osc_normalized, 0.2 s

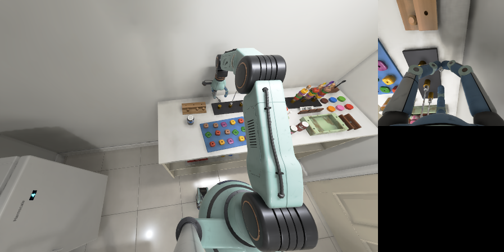R 644 34 74, 0 -1 -100, 90 -44 0, 42, tips 0 -8 147, 7 5 147, -61 35 147. Base. Camera 34 211 731, 49 0 -87, 1 -100 0

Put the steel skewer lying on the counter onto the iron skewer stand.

[-0.001, -0.039, 0.022, 0.000, 0.000, 0.000, 0.42, 0.000, 0.000, 0.000, 0.000, 0.000, 0.000, 0.000, 0.000, 0.000, 0.000, 0.000, 0.000]
